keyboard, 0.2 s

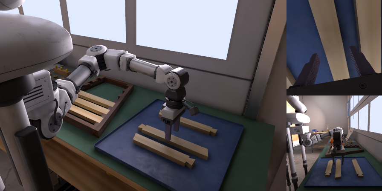R 120 475 645, 0 100 0, -56 0 -83, 58. Base. Camera 525, 1 44 90, 100 -2 0

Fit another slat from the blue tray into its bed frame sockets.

> a1 f18 w1
